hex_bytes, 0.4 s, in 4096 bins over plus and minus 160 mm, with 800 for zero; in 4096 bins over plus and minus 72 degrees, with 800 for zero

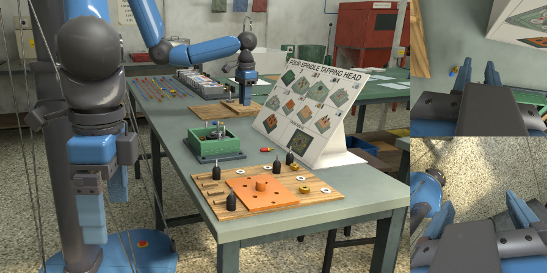R -136 259 420, 0 100 0, -4 0 -100, 94. L 153 311 1298, 0 100 -1, 30 -1 -95, 26. Base. Camera 415, 0 33 94, 100 0 0

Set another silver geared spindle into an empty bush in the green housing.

8008008008008008000009153467C9800800800B8A800800800
